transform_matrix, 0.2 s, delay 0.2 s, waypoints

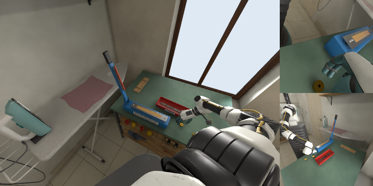R 211 -540 38, 0 1 -100, 54 84 0, 46, tips 15 16 125, 24 78 126, 7 76 126, -10 40 66, -22 39 59. Base. Head -33 46. Camera 57 -50 793, 58 -37 -72, -54 -84 0
matrix: -0.844 0.537 -0.002 0.211 0.537 0.844 0.007 -0.540 0.005 0.005 -1.000 0.038; gripper: 0.046; thumb: 0.015 0.016 0.125; index: 0.024 0.078 0.126; middle: 0.007 0.076 0.126; ring: -0.010 0.040 0.066; little: -0.022 0.039 0.059
base: 0.000 0.000 0.000
head: -0.569 0.808

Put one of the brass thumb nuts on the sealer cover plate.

matrix: -0.844 0.536 -0.002 0.210 0.536 0.844 0.006 -0.540 0.005 0.004 -1.000 0.016; gripper: 0.037; thumb: 0.016 0.024 0.124; index: 0.023 0.071 0.125; middle: 0.006 0.071 0.124; ring: -0.010 0.040 0.065; little: -0.021 0.038 0.059
head: -0.559 0.806
